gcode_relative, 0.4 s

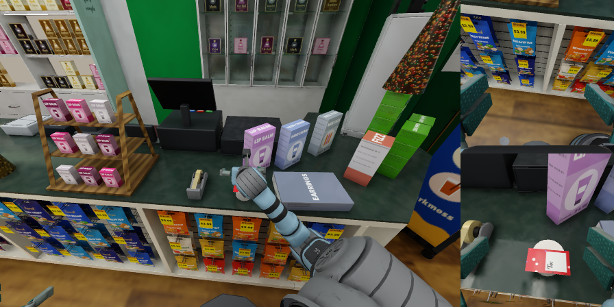R 445 -408 158, 66 -50 -56, -63 -78 -5, 120. L 527 233 72, 62 -53 -58, -62 -78 5, 120. Camera 88 -56 596, 63 -52 -58, -64 -77 0

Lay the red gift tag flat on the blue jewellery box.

T1 G91 G1 X-28.1 Y9.9 Z-43.5 A-5.4 B5.5 C-5.0 S120.0
